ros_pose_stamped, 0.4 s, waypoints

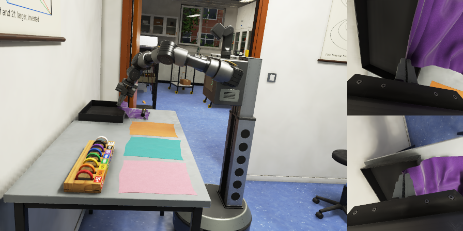R 686 -145 86, 38 -1 -93, -93 4 -38, 3. L 696 77 86, 38 -2 -93, -92 4 -38, 2. Base. Camera 546 1766 464, -11 -96 -25, -99 9 9
right_pose: {position: {x: 0.6860, y: -0.1446, z: 0.0860}, orientation: {x: -0.679, y: 0.709, z: -0.137, w: 0.134}}
right_gripper: {position: 0.0031}
left_pose: {position: {x: 0.6963, y: 0.0766, z: 0.0863}, orientation: {x: -0.678, y: 0.710, z: -0.140, w: 0.134}}
left_gripper: {position: 0.0019}
base: {forward: 0.0000, left: 0.0000, turn_left: 0.000}

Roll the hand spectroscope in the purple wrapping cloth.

right_pose: {position: {x: 0.7011, y: -0.1446, z: 0.0907}, orientation: {x: -0.677, y: 0.711, z: -0.139, w: 0.132}}
right_gripper: {position: 0.0311}
left_pose: {position: {x: 0.7126, y: 0.0761, z: 0.0906}, orientation: {x: -0.678, y: 0.710, z: -0.138, w: 0.132}}
left_gripper: {position: 0.0312}
base: {forward: 0.0002, left: 0.0000, turn_left: 0.000}
